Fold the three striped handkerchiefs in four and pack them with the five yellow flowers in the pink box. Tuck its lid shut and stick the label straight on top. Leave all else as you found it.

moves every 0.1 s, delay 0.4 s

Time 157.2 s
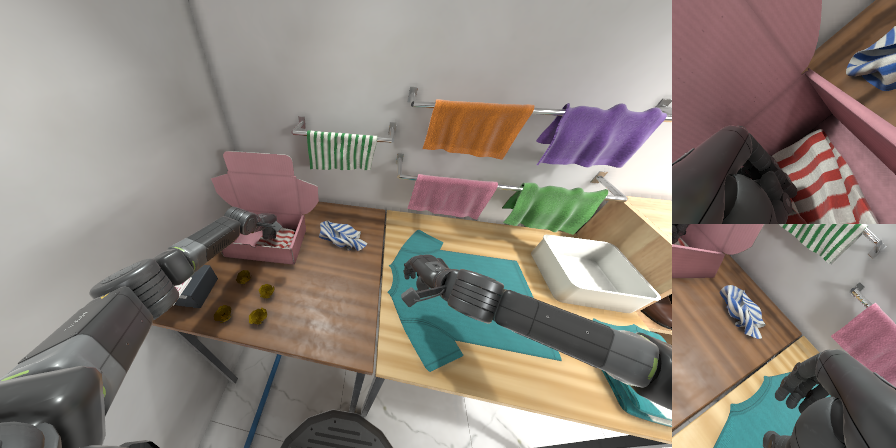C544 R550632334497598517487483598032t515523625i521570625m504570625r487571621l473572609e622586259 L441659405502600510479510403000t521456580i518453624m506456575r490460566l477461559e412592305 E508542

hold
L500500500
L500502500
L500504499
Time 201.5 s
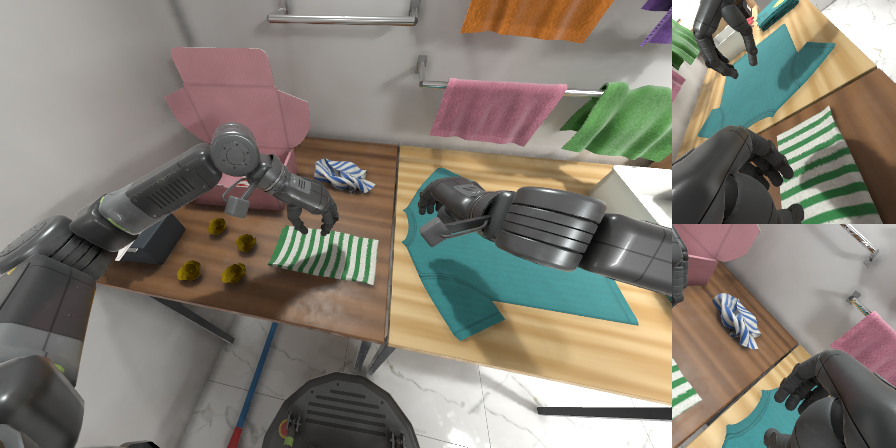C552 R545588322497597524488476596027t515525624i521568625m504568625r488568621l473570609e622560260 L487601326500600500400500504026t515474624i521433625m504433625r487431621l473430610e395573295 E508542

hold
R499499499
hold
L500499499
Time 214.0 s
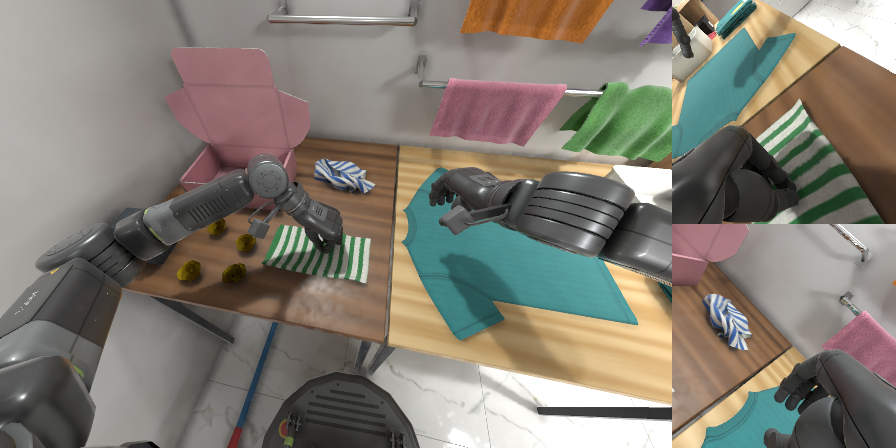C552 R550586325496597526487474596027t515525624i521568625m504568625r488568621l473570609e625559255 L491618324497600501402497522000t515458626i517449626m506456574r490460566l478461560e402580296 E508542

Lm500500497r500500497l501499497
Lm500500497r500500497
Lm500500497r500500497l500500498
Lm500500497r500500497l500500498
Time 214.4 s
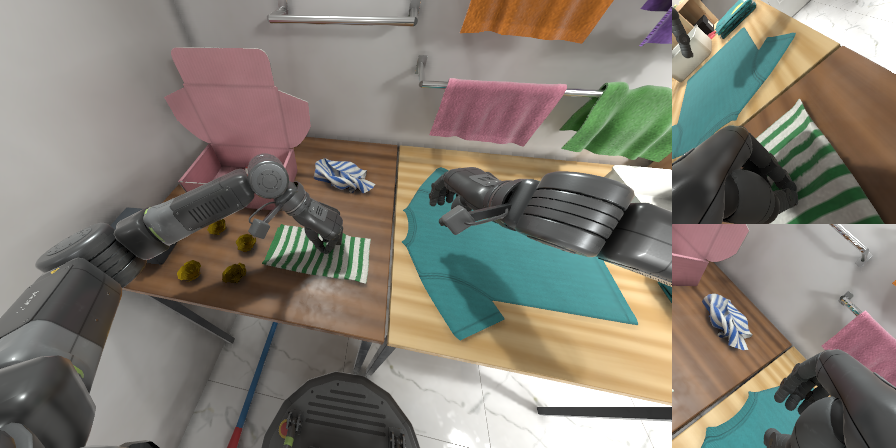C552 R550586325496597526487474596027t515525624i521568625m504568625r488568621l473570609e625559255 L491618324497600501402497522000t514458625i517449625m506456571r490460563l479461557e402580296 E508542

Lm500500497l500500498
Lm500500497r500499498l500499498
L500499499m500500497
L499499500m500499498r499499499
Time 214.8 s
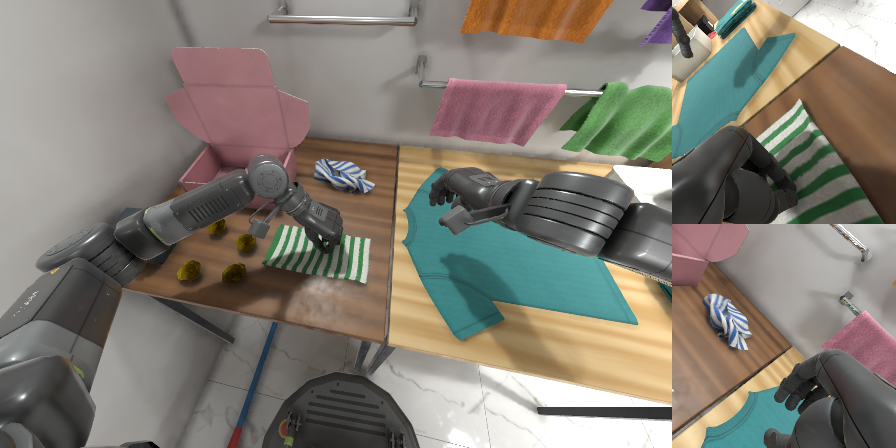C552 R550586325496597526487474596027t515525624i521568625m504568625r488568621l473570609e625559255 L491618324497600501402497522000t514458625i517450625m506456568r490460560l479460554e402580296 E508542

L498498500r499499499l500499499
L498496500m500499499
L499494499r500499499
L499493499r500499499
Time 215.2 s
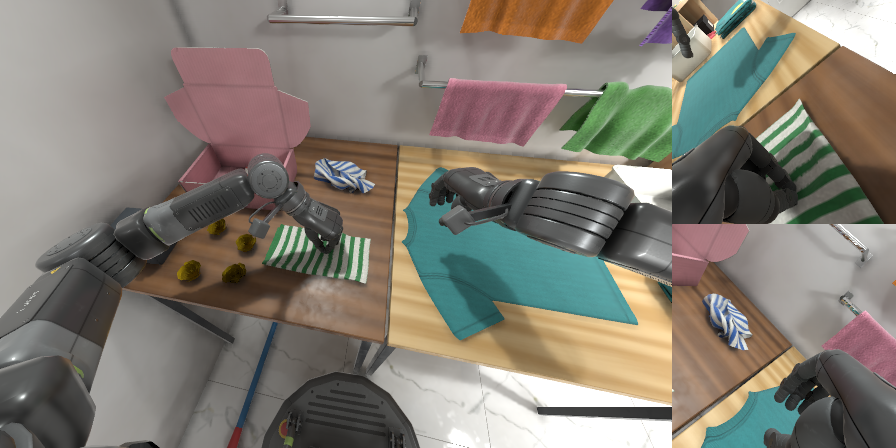C552 R550586325496597526487474596027t515525624i521568625m504568625r488568621l473570609e625559255 L491618324497600501402497522000t514458625i517449625m506456564r491459557l479459552e402580296 E508542

L499493499r500499499
hold
Li501511496
Lr500499500
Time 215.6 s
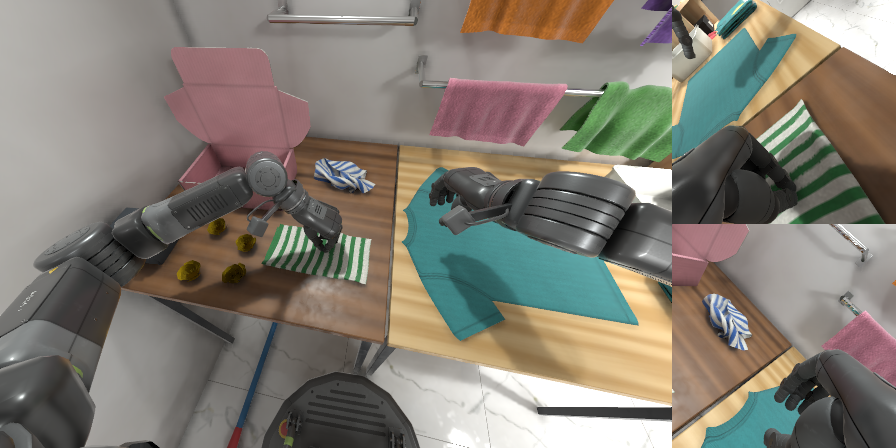C552 R550586325496597526487474596027t515525624i521568625m504568625r488568621l473570609e625559254 L490617324497600501402497521000t514458625i517449625m506455563r490458556l478458551e402579296 E508542

R499499499 Li502511496
Lt502495499i501504499m500500501r500500501l500500501
Lt502496498m500501504r500501503l501501503
Li501503499m500501505r500502504l501502504
Lt501496498m500501505r500502504l501502504
Lm500501504r500501503
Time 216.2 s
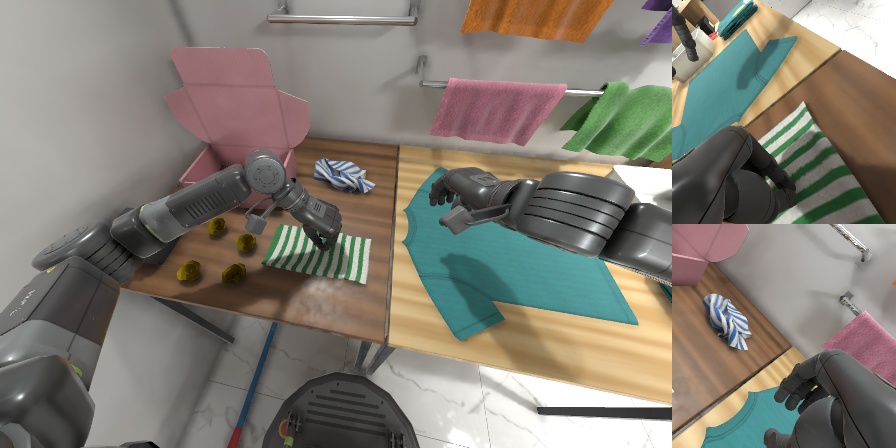C552 R549586325496597526487474596027t515525624i521568625m504568625r488568621l473570609e625559254 L490615324497600501402497522000t513458625i517449626m506455562r490457556l478458551e401579296 E508542

Lt501497499i500499500m500500503r500500503l500500502
Lt501497499m500500503r500500503l500500502
L499499499t501499499i499496501m500500503
L498499499t501507500i499488502r500500502l500500502
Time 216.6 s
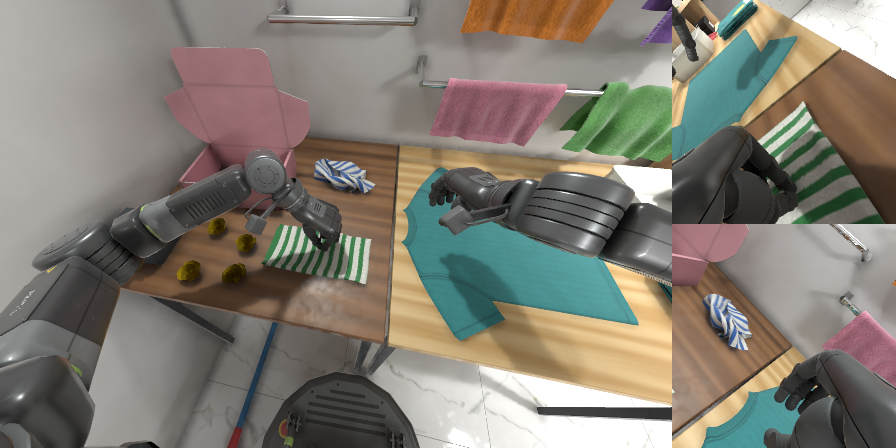C552 R549586325496597526487474596027t515525624i521568625m504568625r488568621l473570609e625559255 L490615324497600501402497522000t514460625i518450625m506456568r490459561l479460555e401579297 E508542

L497498500t501518500i498478502m500500502r500500502
L496498500t501521500i498475501m500500502l500500502
L496498500i498481499
L496499499t500507499i499492498
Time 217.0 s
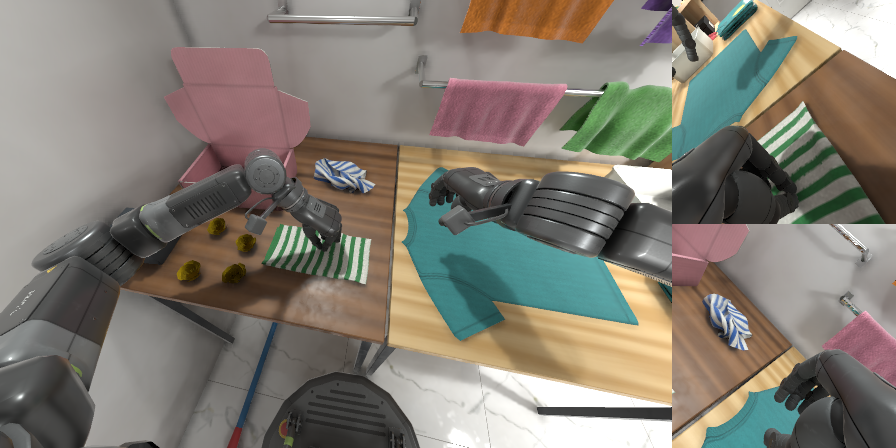C552 R549586325496597526487474596027t515525624i521568625m504568625r488568621l473570609e625559255 L490615324497600501402497522000t514462625i517449625m506457572r490459564l479461558e401579296 E508542

L497499500500500499500t500501500
L497499500i500501499
L497498500
L496498499i500501500
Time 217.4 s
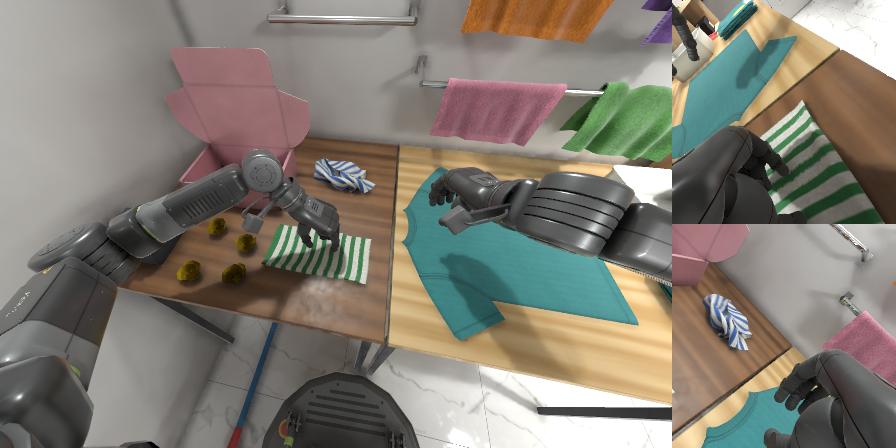C552 R549586325496597526487474596027t515525624i521568625m504568625r488568621l473570609e625559255 L489615324497600501402497522026t515482625i515424627m506457574r490459566l478461560e401578296 E508542

L496498499
L497499500
L497499500500499499500
L497498500
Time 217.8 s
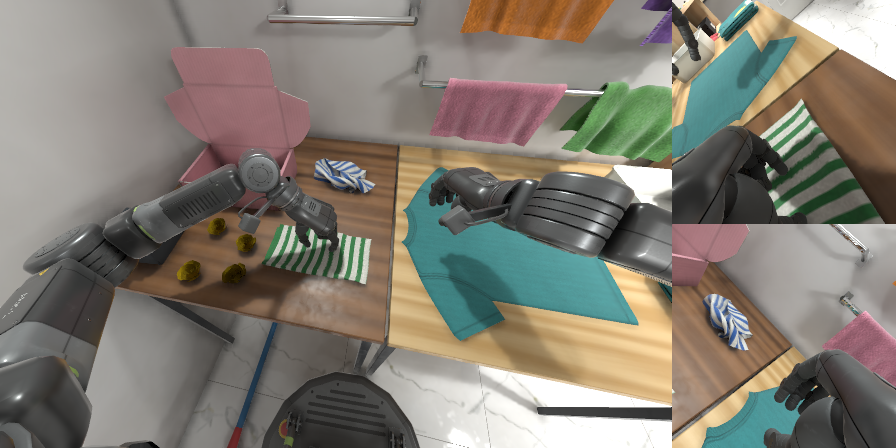C552 R549586325496597526487474596027t515525624i521568625m504568625r488568621l473570609e625559255 L488615325498600500402498522026t515482625i515424626m506457574r490459566l478461560e400578295 E508542

L497498499
hold
hold
hold
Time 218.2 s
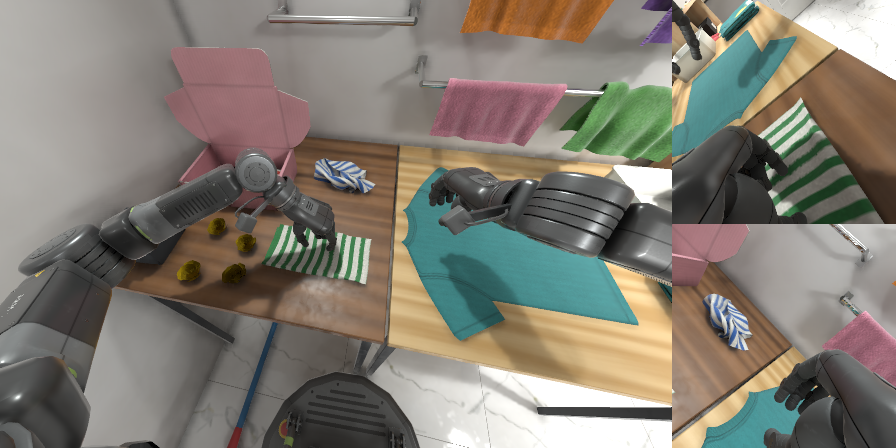C552 R549586325496597526487474596027t515525624i521568625m504568625r488568621l473570609e625559255 L486615325498600500402498521026t515482625i515425626m506457574r490459566l478461560e399578295 E508542

L500502500
L501504500500501500500
L501505499
L501505499
L501503499
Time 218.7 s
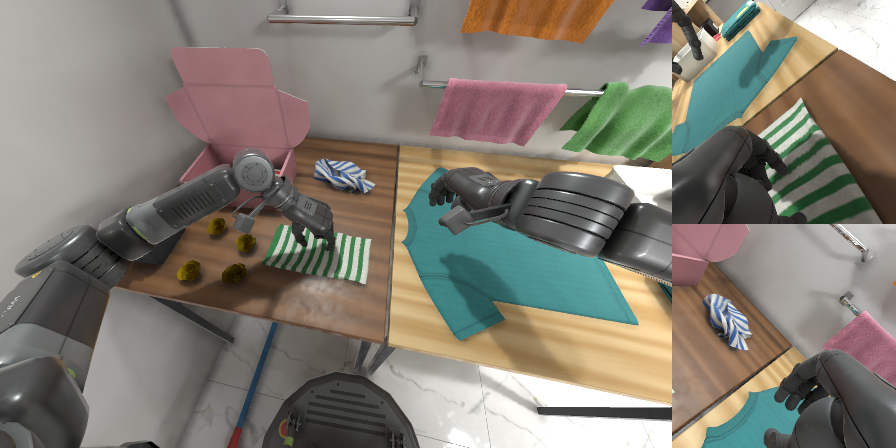C552 R549586325496597526487474596027t515525624i521568625m504568625r488568621l473570609e625559255 L486615325499600500402499521026t515482625i515425626m506457574r490459566l478461560e398578294 E508542

hold
hold
hold
L500500499
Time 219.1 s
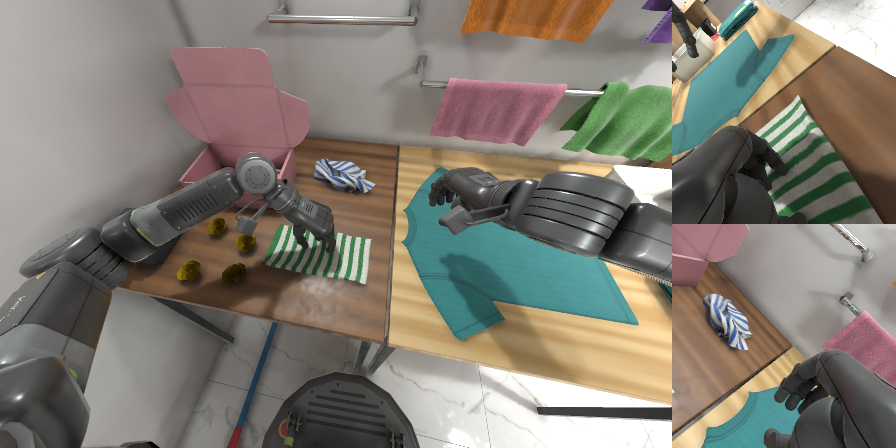C552 R549586325496597526487474596027t515525624i521568625m504568625r488568621l473570609e625559255 L486617325499600500402499522026t515482625i515425626m506457574r490459566l478461560e398579294 E508542

L500502499
L500504499
L499504500
L499505500
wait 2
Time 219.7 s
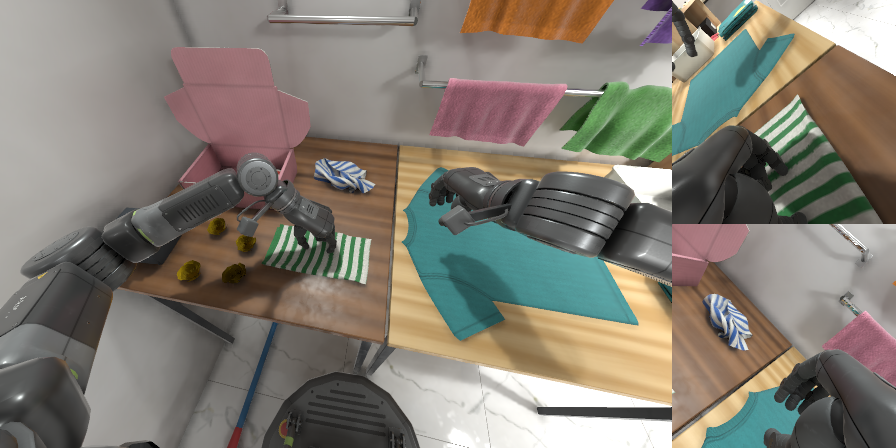C552 R549586325496597526487474596027t515525624i521568625m504568625r488568621l473570609e625559255 L487618325499600500402499522026t515482625i515425626m506457574r490459566l478461560e399579294 E508542

hold
hold
L499504499t500499500i499499500
hold
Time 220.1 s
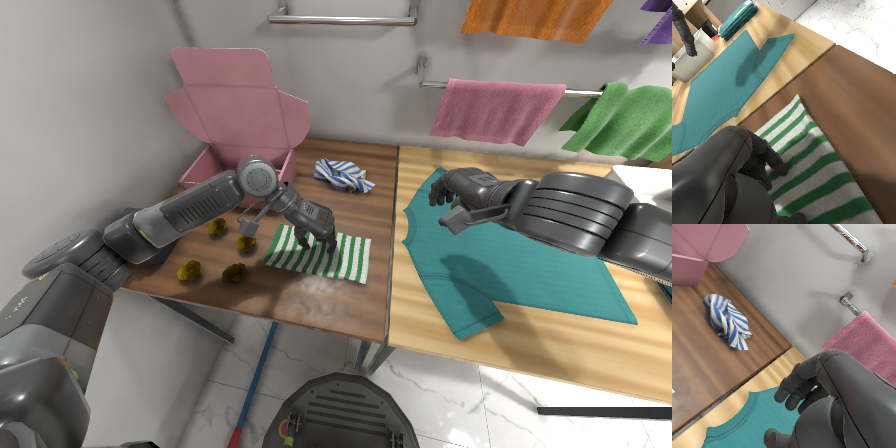C552 R549586325496597526487474596027t515525624i521568625m504568625r488568621l473570609e625559255 L487618325500600500402500522026t515482625i515426625m506457574r490459566l478461560e399580294 E508542

Lt500499499
Li499498500
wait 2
Lt500500501
L498503500500500500500i500498501
hold
L499504500i500498501
hold
L499504499t499501500
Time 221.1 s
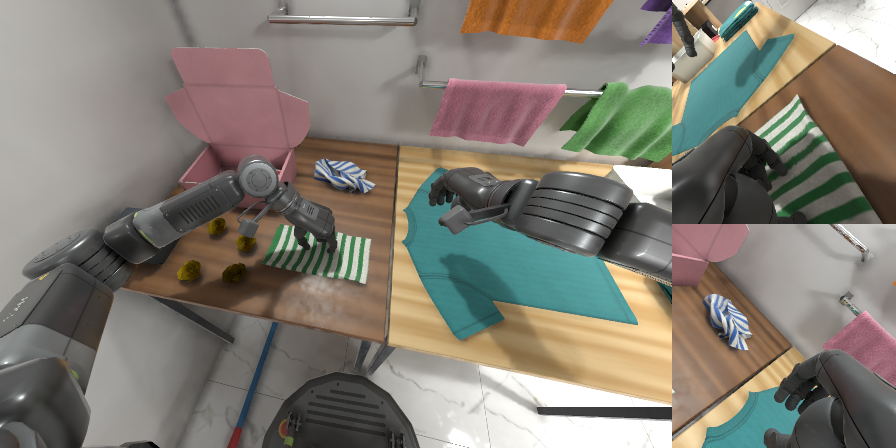C552 R549586325496597526487474596027t515525624i521568625m504568625r488568621l473570609e625559255 L487618325500600500402500522025t515481624i515426625m506457574r490459566l478461560e399580294 E508542

L499504499499500500500
hold
Lt499501500
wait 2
Lt500495500i500506500
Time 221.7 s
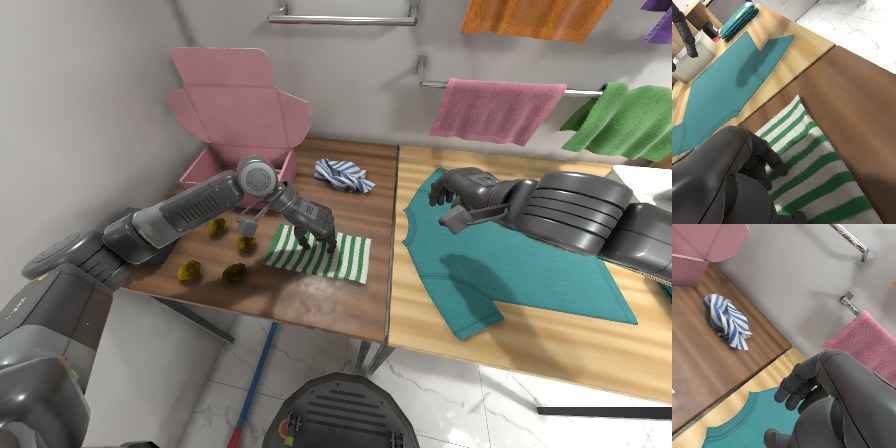C552 R549586325496597526487474596027t515525624i521568625m504568625r488568621l473570609e625559255 L487618325500600500402500522025t515481625i515425626m506457574r490459566l478461560e398580294 E508542

hold
Li500506500
Lt500495500i500507500
L498504499t500495500i500507500
Lt500495500i501508500
Lt500495500i501509499
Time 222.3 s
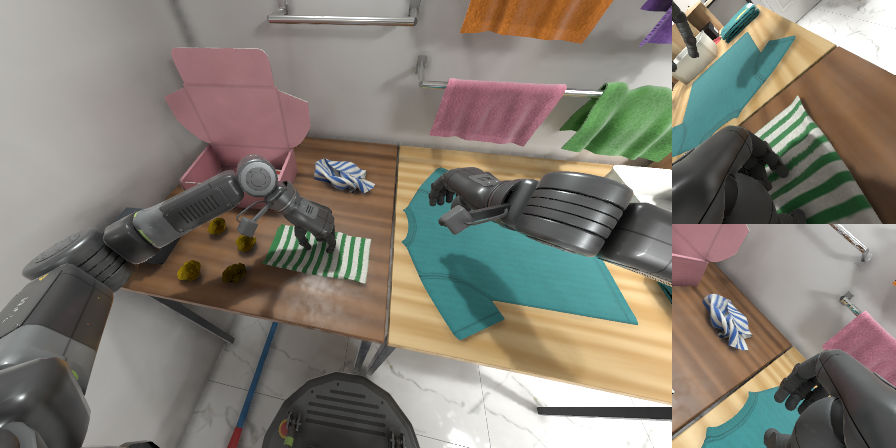C552 R549586325496597526487474596027t515525624i521568625m504568625r488568621l473570609e625559255 L487618325501600500402501522021t515478625i515428626m506457574r490459566l478461560e398580294 E508542

L498504499t500495500i501509499
Lt500495500i501508499
Lt500495500i501506500
Lt500494500i500505500
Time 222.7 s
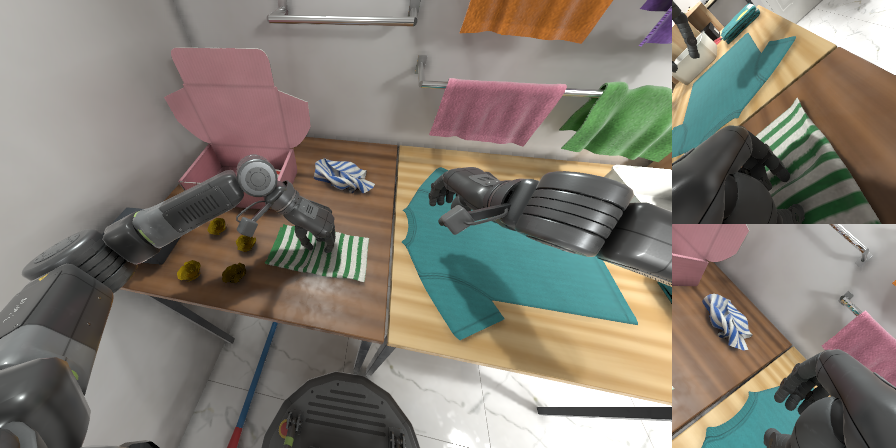C552 R549586325496597526487474596027t515525624i521568625m504568625r488568621l473570609e625559255 L487618325501600500402501522013t515474625i515433626m506457574r490459566l478461560e398580294 E508542

Lt500493500i500505500
Lt500493500i501506500
Lt500493499i501506499
Lt500492499i501507498
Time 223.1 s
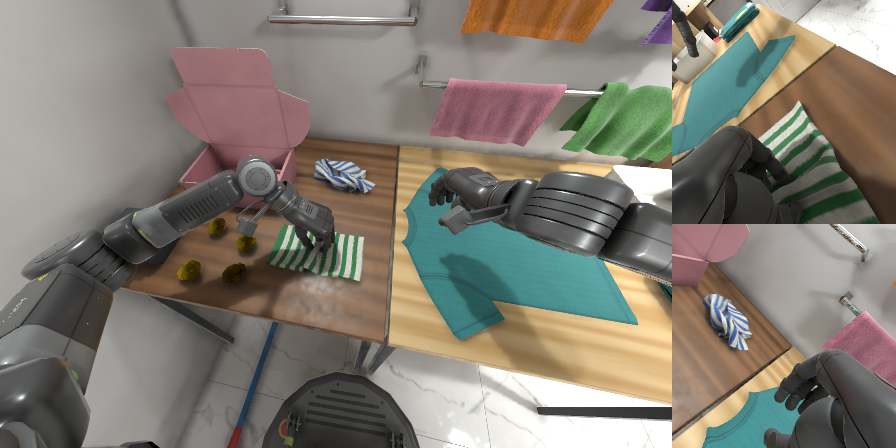C552 R549586325496597526487474596027t515525624i521568625m504568625r488568621l473570609e625559255 L487618325500600500402501522005t515470625i516442626m506457574r490459566l478461560e398580294 E508542

Lt501492499i501506498
Lt501498499
Lt501493498i501504499
Lt501489496i501508497m500500498r500500498l501500498
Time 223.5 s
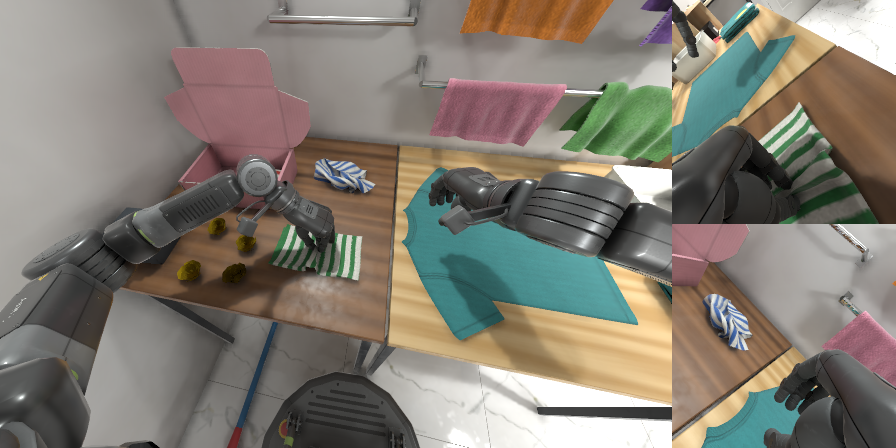C552 R549586325496597526487474596027t515525624i521568625m504568625r488568621l473570609e625559255 L487618325500600500402500522000t514464625i517448626m506457574r490459566l478461560e398580294 E508542

Lt502485496i502511496m500500497r500500497
Lm500500497l501500497
Lm500500497r500500497
Lm500500497r500500497l500500498
Lm500500497l500500498
Lm500500497r500500497l500500498
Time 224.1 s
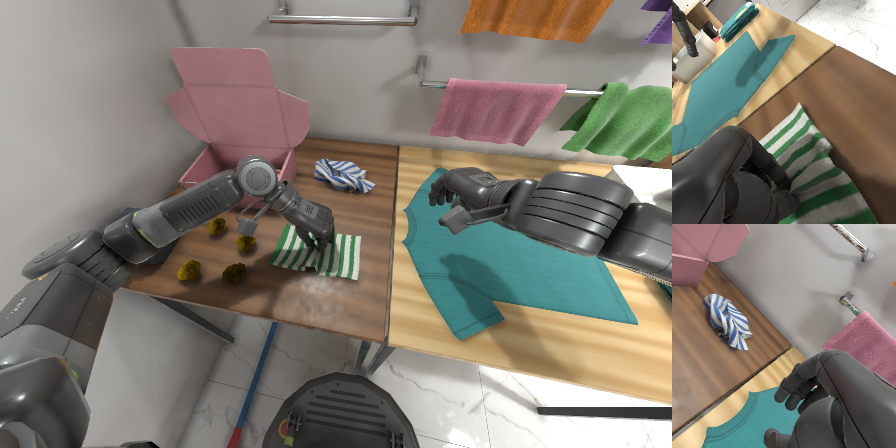C552 R549586325496597526487474596027t515525624i521568625m504568625r488568621l473570609e625559255 L487618325500600500402500522000t514463625i517448626m506457573r490459564l479461558e399580294 E508542

Lm500500497l500499498
Lm500500497r500499497l500499498
Lm500500497l500499498
L500499499500500500500l500499498
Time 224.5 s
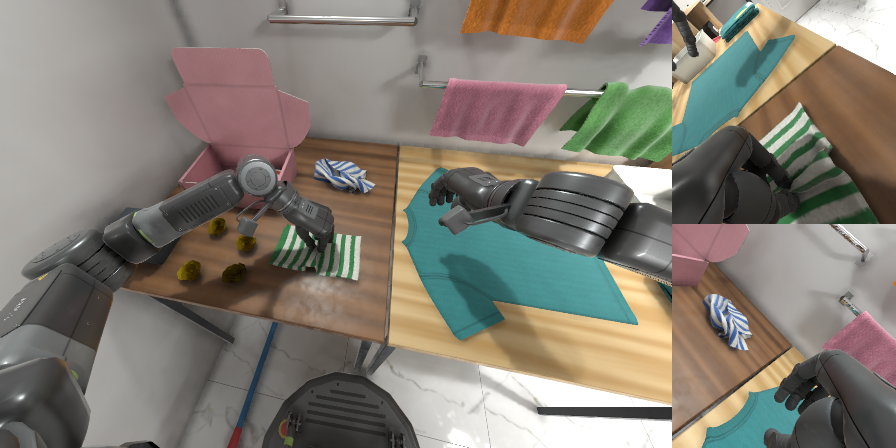C552 R549586325496597526487474596027t515525624i521568625m504568625r488568621l473570609e625559255 L487618325500600500402500522000t515462625i517448626m506456569r490459561l479461555e399580294 E508542

L500498499m500499498r499499498
L500497499l500499499
L499492498m500499499r499499499
L499486499
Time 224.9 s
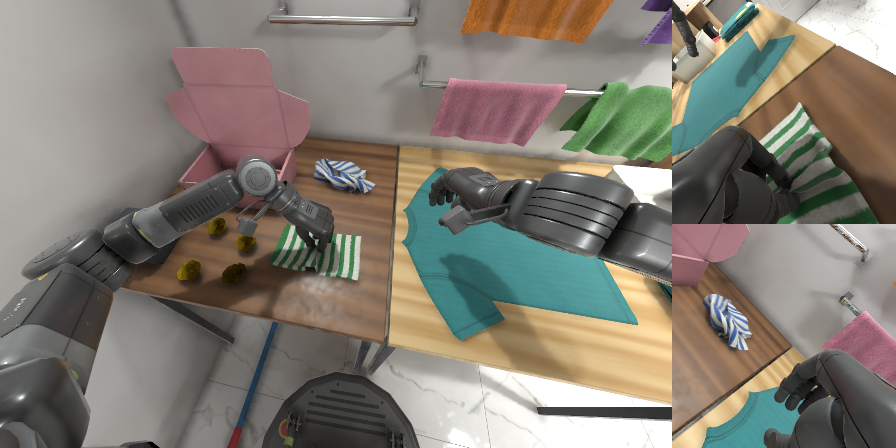C552 R549586325496597526487474596027t515525624i521568625m504568625r488568621l473570609e625559255 L487618325500600500402500522000t515462625i517448626m506456565r490459558l479459553e399580294 E508542

L499481499r500499500
L500481499
L500480499
L500481499
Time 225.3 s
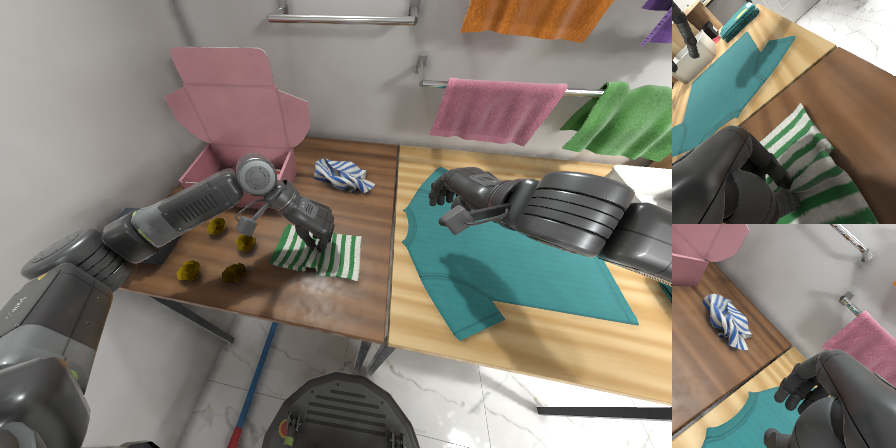C552 R549586325496597526487474596027t515525624i521568625m504568625r488568621l473570609e625559255 L487617325500600500402500522000t515462625i517447626m506455563r490458556l478458551e398579294 E508542

L499481499
L500483499
L500486499
L500489499
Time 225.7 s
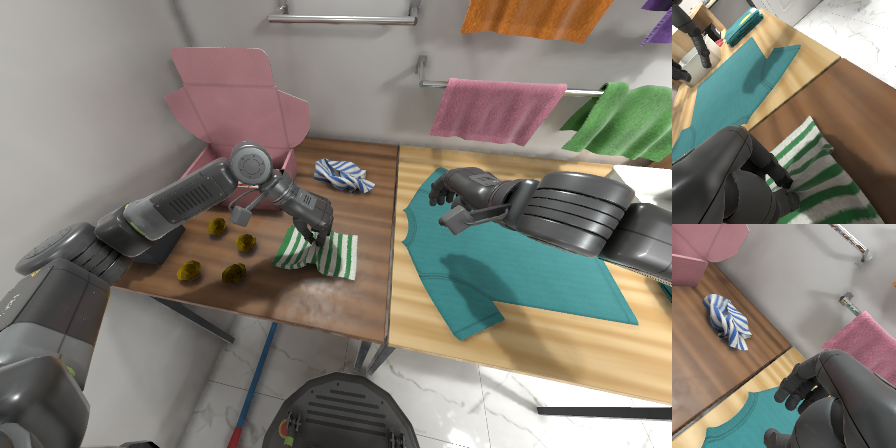C552 R549586325496597526487474596027t515525624i521568625m504568625r488568621l473570609e625559255 L486610325500600500402500522000t515462625i517447626m506455563r490457556l478458551e398577295 E508542

hold
L500497500
hold
hold
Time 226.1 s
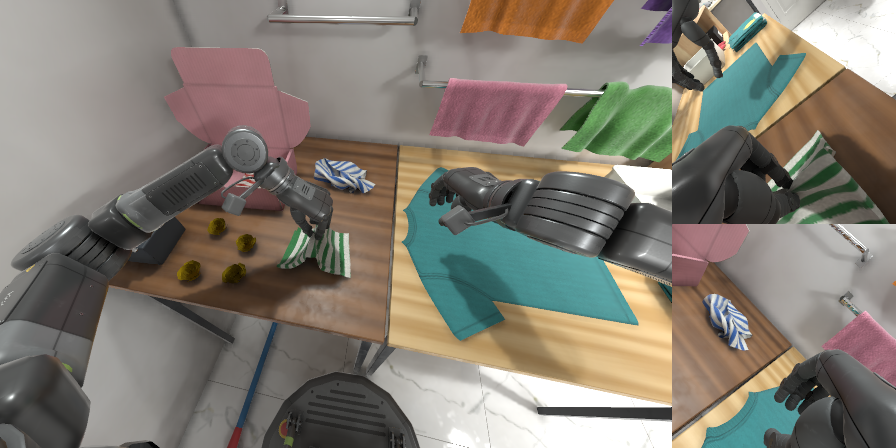C552 R549586325496597526487474596027t515525624i521568625m504568625r488568621l473570609e625559255 L486603325500600500402500522000t515462625i517447626m506455563r490457556l478458551e399574296 E508542

hold
L499495499
L499491499
L500484499
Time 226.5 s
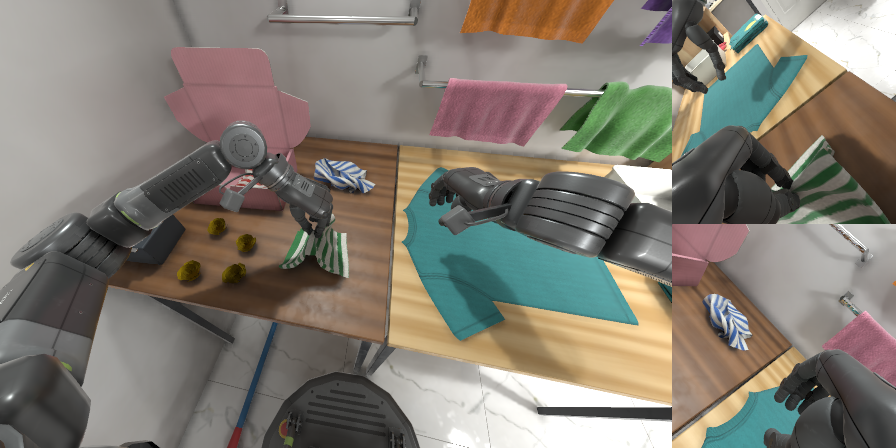C552 R549586325496597526487474596027t515525624i521568625m504568625r488568621l473570609e625559255 L486602325500600500402500522000t515462625i517447626m506455563r490457556l478458551e399574297 E508542

L500481499
L500478499
L500478499
L500476499
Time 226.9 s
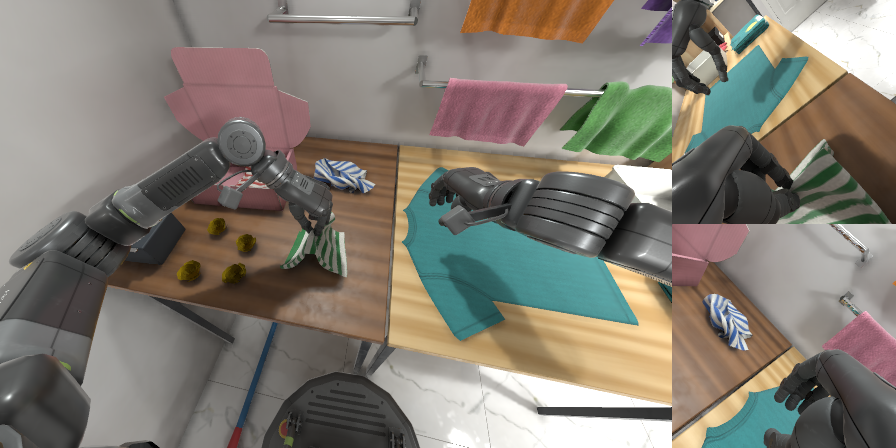C552 R549586325496597526487474596027t515525624i521568625m504568625r488568621l473570609e625559255 L486600325500600500402500522000t515462625i517447626m506455563r490457556l478458551e399573297 E508542

L500476499
L500477500e502487505
L500479500
L499483499
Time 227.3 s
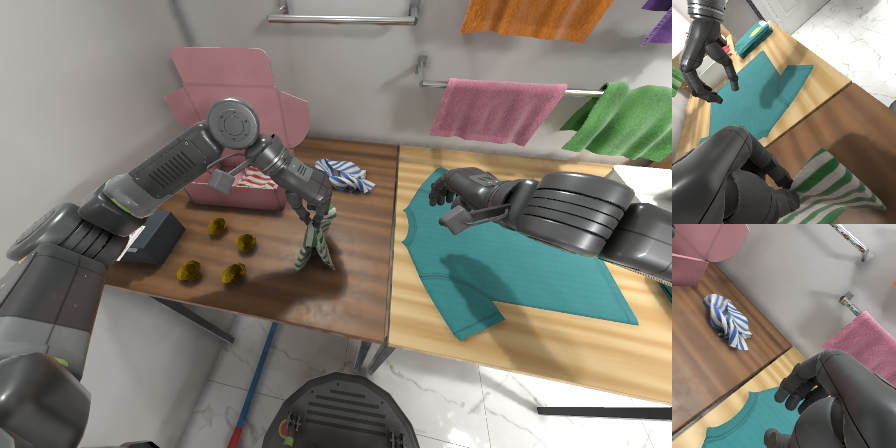C552 R549586325496597526487474596027t515525624i521568625m504568625r488568621l473570609e625559255 L486591325500600500402500522000t515462625i517447626m506455563r490457556l478458551e400570299 E508542

L499487499
L500493499
L500496499
hold
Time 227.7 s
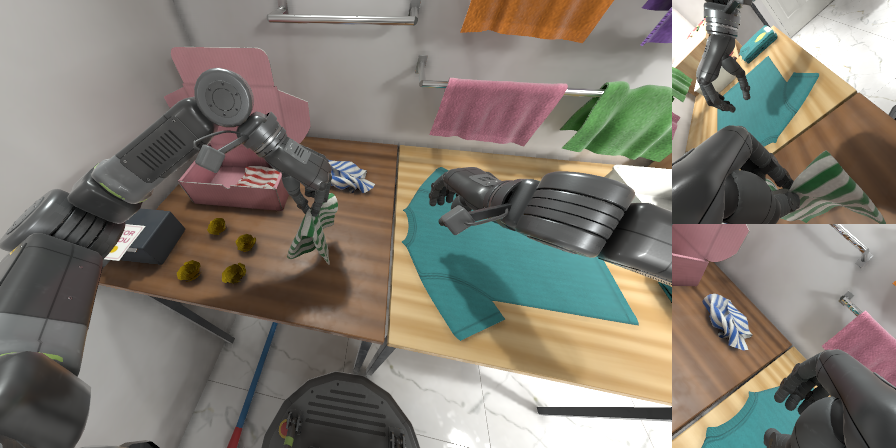C552 R549586325496597526487474596027t515525624i521568625m504568625r488568621l473570609e625559255 L486583325500600500402500522000t515462625i518447626m506455563r490457556l478458551e401565300 E508542

hold
hold
hold
hold
